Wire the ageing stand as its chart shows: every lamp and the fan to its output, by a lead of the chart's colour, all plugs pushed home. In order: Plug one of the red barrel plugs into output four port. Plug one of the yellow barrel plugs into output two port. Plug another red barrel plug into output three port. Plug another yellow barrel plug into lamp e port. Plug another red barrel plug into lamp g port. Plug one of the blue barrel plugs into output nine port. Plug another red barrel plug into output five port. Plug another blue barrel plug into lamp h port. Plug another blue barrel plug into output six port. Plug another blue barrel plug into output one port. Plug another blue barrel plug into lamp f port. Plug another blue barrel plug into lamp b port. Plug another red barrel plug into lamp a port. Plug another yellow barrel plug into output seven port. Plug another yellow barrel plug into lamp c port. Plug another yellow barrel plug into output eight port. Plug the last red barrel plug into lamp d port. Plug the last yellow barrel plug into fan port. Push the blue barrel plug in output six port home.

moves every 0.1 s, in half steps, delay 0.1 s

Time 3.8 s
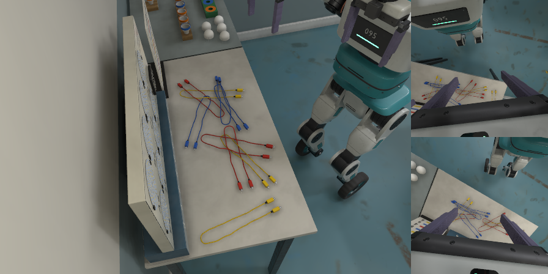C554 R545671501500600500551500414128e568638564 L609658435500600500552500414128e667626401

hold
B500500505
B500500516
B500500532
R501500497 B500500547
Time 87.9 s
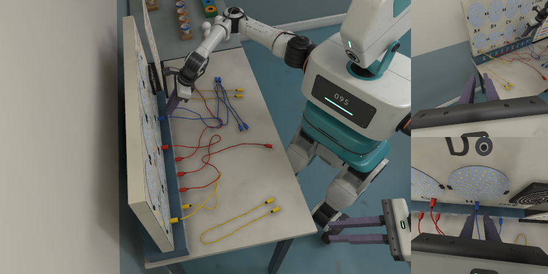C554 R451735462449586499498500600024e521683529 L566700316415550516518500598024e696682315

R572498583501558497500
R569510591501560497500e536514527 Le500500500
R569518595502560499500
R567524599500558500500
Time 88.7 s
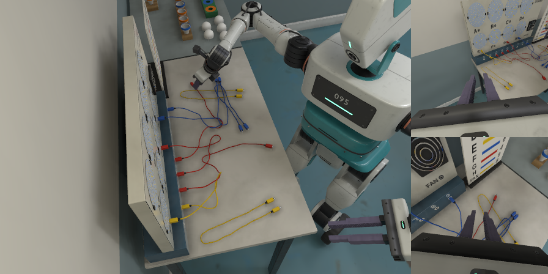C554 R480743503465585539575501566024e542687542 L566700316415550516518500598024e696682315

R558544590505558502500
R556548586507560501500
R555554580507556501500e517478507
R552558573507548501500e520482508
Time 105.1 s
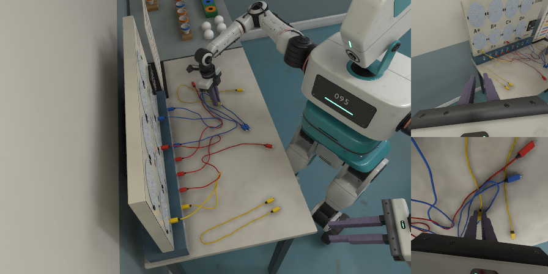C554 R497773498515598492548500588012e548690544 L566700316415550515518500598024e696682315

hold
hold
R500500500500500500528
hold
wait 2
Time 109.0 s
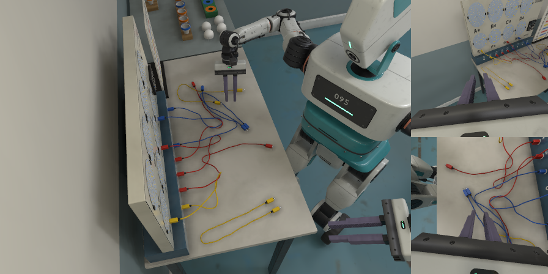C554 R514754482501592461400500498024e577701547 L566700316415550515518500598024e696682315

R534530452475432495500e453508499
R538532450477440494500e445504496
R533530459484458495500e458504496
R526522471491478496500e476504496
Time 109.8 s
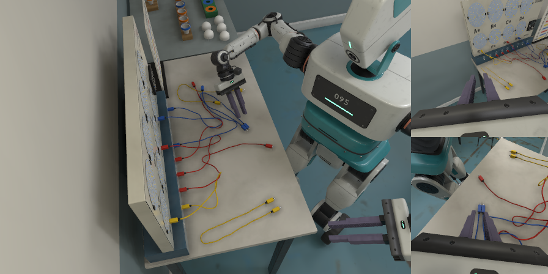C554 R524763468531582452416500446024e564704546 L566700316415550515518500598024e696682315

R516500479
R531502455
R538506446500498500500e487502497
R538512446e485504496
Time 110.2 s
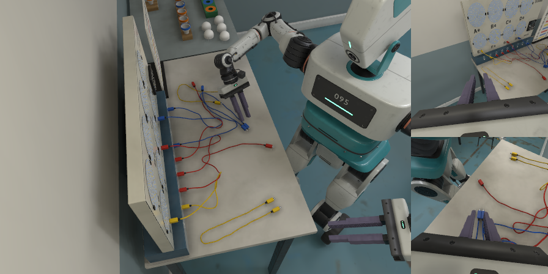C554 R529763462531582452416500446024e563703546 L566700316415550515518500598024e696682315

R529524454
R520532468e478486500
R512532483e476476501
R504528494e479474502
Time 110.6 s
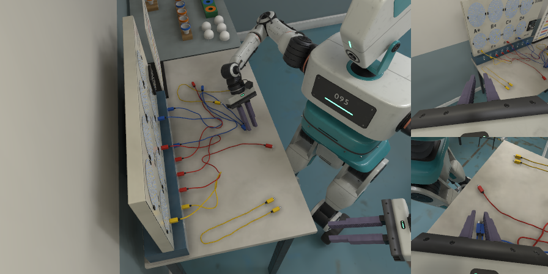C554 R535770453532582452416500445024e557701545 L566700316415550515518500598024e696682315

R496518506e490478503
R489506519e502482504
R481500529e511492504
R477500534e515500504
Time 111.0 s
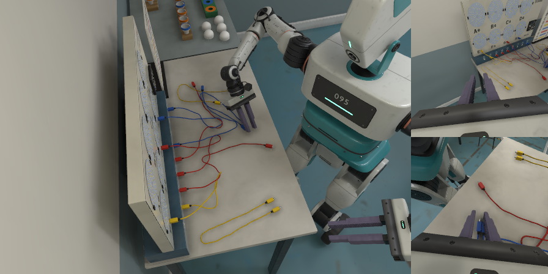C554 R533772457531582452416500445024e557697546 L566700316415550515518500598024e696682315

R479500530e513502503
R485500523e510502502
R493500513
hold
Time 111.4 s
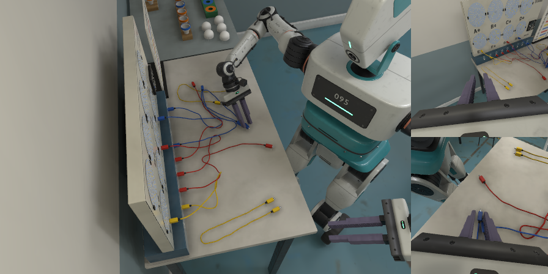C554 R530772461531582452416500445024e559698546 L566700316415550515518500598024e696682315

hold
hold
R500500500500500500476
hold
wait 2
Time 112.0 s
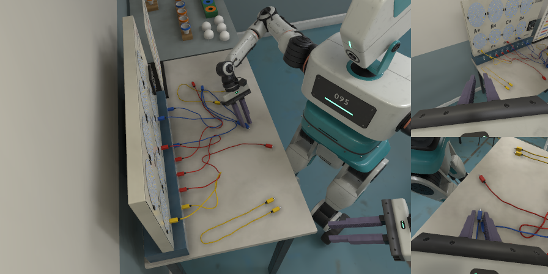C554 R530772462531582452416500445024e559698546 L566700316415550515518500598024e696682315

hold
hold
hold
hold
R497482499
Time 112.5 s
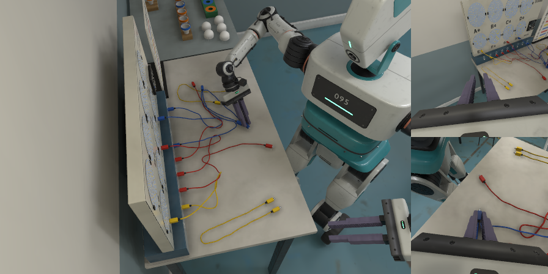C554 R530772462531582452416500445012e559698546 L566700316415550515518500598024e696682315

R490458498500502500500
R476428492500506500500e495500498
R456406484500510500500e478500495
R435398477500514500500e453494490
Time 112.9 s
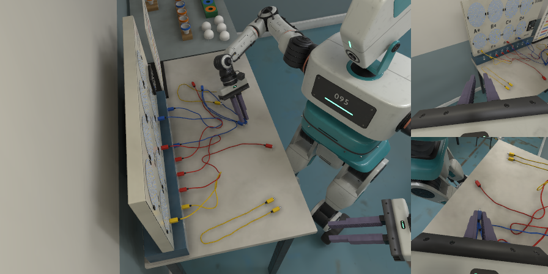C554 R525760460529582451414500448012e559697546 L566700316415550515518500598024e696682315

R422402469499516498500e435488485
R418410451499520498500e420482477
R421422430500524500500e411474468
R433442406500526500500
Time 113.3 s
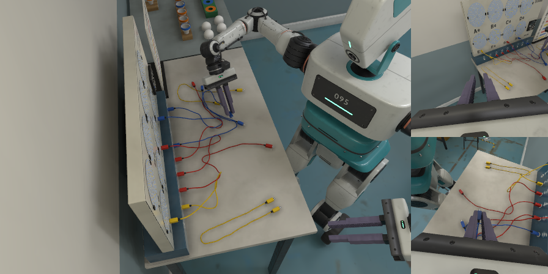C554 R509739452523582448408501460012e546695543 L566700316415550515518500598024e696682315

R448462387498528501500
R458476376498530501500
R465484372498532501500
R470492372499540503500
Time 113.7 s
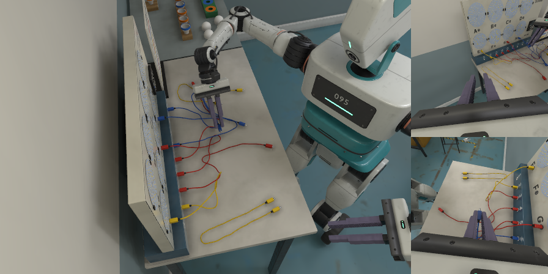C554 R497731423510583444401501484012e521683529 L566700316415550515518500598024e696682315

R475498374499548503500
R483504377496552502500e434456412
R485508380496556502500e437450395
R483510381496556502500
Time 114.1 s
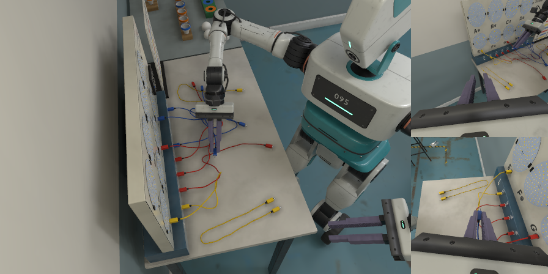C554 R493731396488583445402500522012e506673508 L566700316415550515518500598024e696682315

R482514379496554502500
R480516378497552504500
R474518381496552504500
R471526392496558504500e497496336
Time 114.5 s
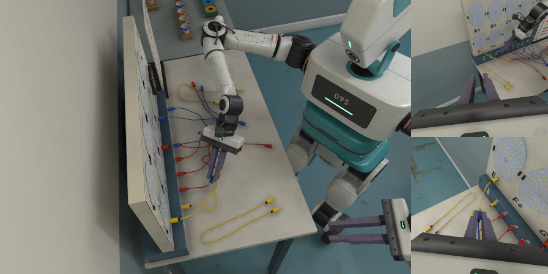C554 R490734372469582452416500554012e498668483 L566700316415550515518500598024e696682315

R466538405497564504500e515506336
R463556425499566503500e527524348
R459572444500568500500
R455586464500562500500
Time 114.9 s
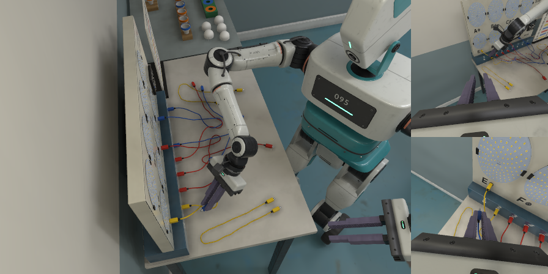C554 R482746352448581475457500590012e504672440 L566700316415550515518500598024e696682315

R454590480502552499500
R460572491500534500500
R470546497500516500500
R482522500500506500500
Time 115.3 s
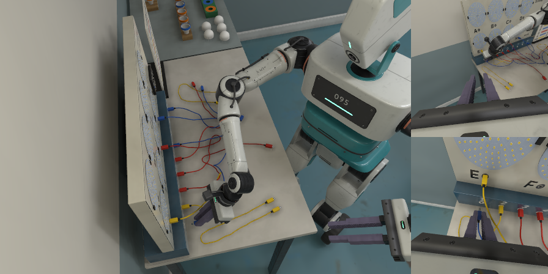C554 R474761348444582490483500599012e510684427 L566700316415550515518500598024e696682315

R492508502
hold
hold
hold
hold
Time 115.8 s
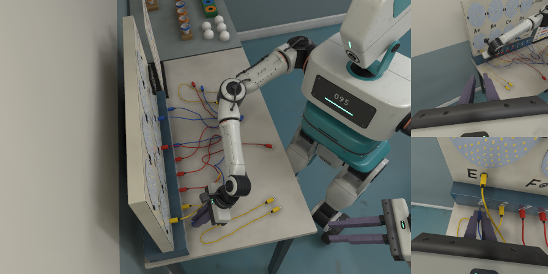C554 R473762348444582491484500599012e511684426 L566700316415550515518500598024e696682315

R490500498
R479500497
R476500496
R476500496
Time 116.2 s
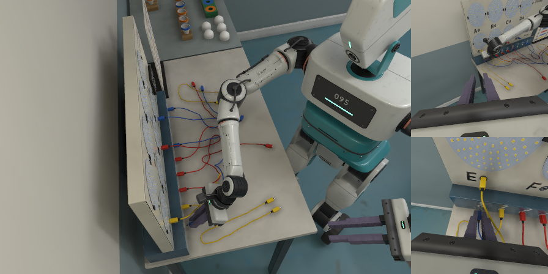C554 R469762348444582491484500599012e511685426 L566700316415550515518500598024e696682315

R476498496499500503500
R476500496
R476500496
R481500498
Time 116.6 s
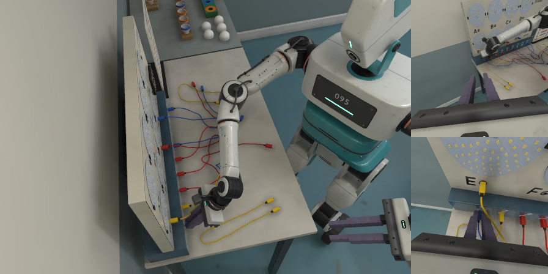C554 R467762347444582491484500599012e512686425 L566700316415550515518500598024e696682315

R493500499
R500500500
R503500501
hold
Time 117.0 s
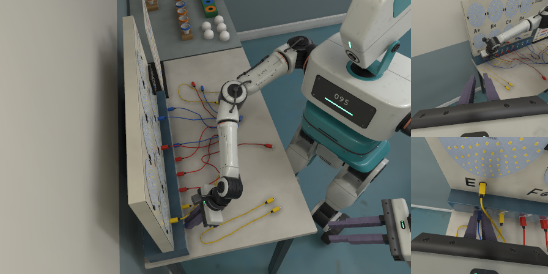C554 R466762347443582491484500599012e511686425 L565700316415550515518500598024e696682315

hold
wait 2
R503500501499500498514
R503500501499500498512
hold
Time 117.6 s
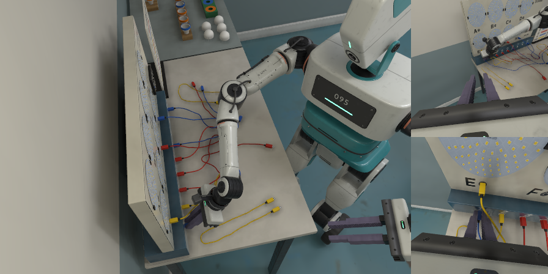C554 R466762347443582490484501599012e511686426 L566700316415550515518500598024e696682315

hold
R500496500
R510486502
R525470505
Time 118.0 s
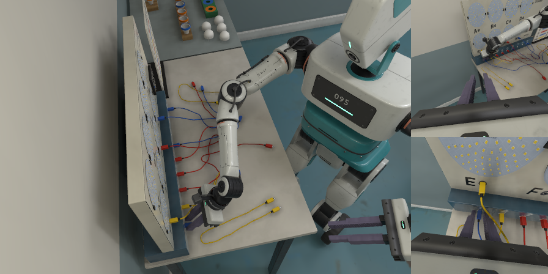C554 R467762347444582490484501599024e511686426 L566700316415550515518500598024e696682315

R547444510502500499500
R564420517501502497500
R569408535501504493500e487434529
R563408556503508487500e486432543
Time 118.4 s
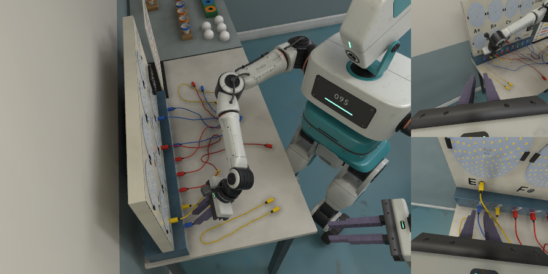C554 R476750350444582490484501599024e509678429 L566700316415550516518500598024e696682315

R547420582504512485500
R531436603503516483500
R516452617503520483500
R505466627504522485500
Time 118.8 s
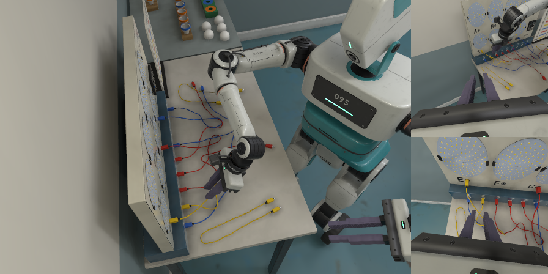C554 R487733366451587495492501600024e504665443 L566700316415550516518500598024e696682315

R501478631502522486500
R497484633501520488500
R495490634502522490500
R494494632500522491500e504506616
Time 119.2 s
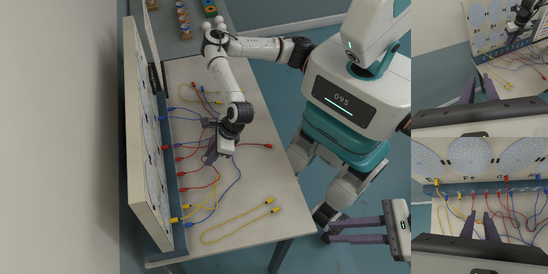C554 R487726398460592502508501600024e499664473 L566700316415550516518500598024e696682315

R492500633501522493500e513510616
R492502633502524495500
R492506633503526496500
R492510633501528497500
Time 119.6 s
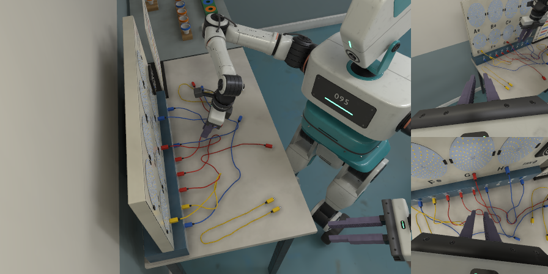C554 R485726423464593507523501597024e501666493 L566700316415550516518500598024e696682315

R492514633502530499500
R492516633503532501500
R492520631504536503500
R493524631506540504500
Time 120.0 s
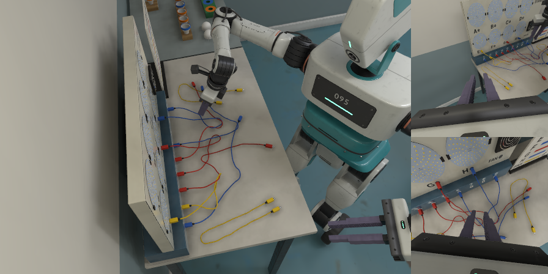C554 R483729456467593516546501589024e515678522 L566700316415550516518500598024e696682315

R495528630507542505500
R494534628508544507500
R496542623510550506500e556534541
R496548618513554507500e544526530
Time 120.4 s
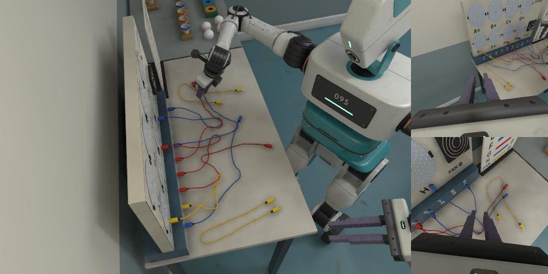C554 R481736484471591530572501569024e528687534 L566700316415550516518500598024e696682315

R498556608514558506500e529516519
R500566598515558508500
R502578584517554507500
R503582570515546504500
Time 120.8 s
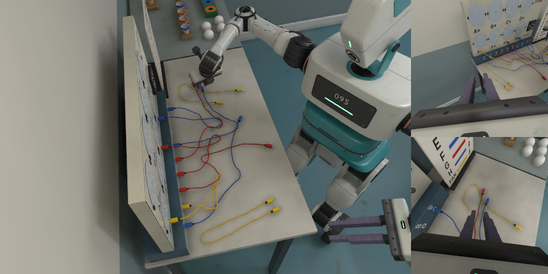C554 R481749507483586549595500533024e532688537 L566700316415550515518500598024e696682315

R503562550510530502500
R503538534505514502500
R504516516
R502504504
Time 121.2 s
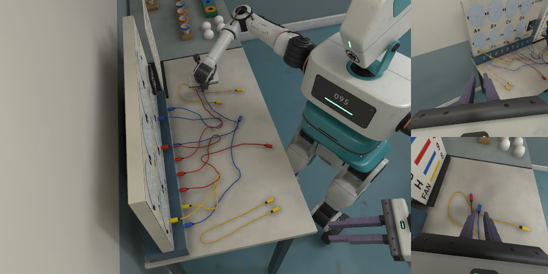C554 R481761516492582557599500514024e530687536 L566700316415550515518500598024e696682315

hold
hold
R496516515500498500500
R495530530500496500500
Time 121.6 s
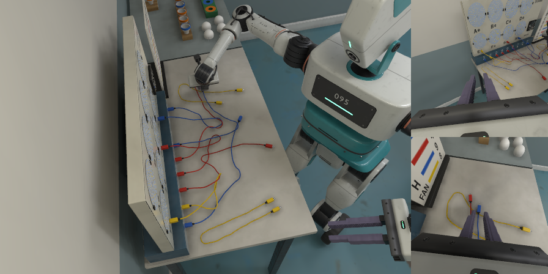C554 R481763518492582557599500514024e531688536 L566700316415550515518500598024e696682315

R495536534500496500500
R493536530
R495530522
R496522515
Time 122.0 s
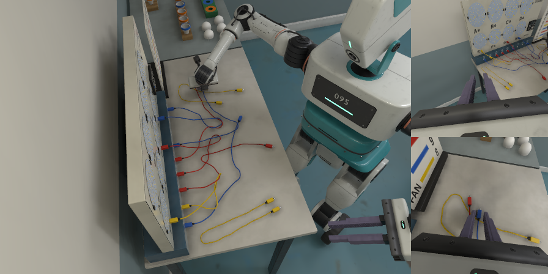C554 R480770524491582557599500516024e533688538 L566700316415550515518500598024e696682315

R500512509
hold
hold
hold
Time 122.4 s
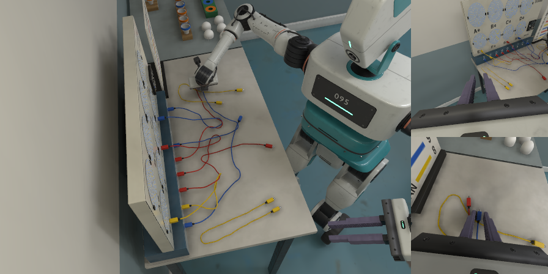C554 R480772525491582557599500516024e533688538 L566700316415550515518500598024e696682315

R498500496
R499500494
hold
hold
hold
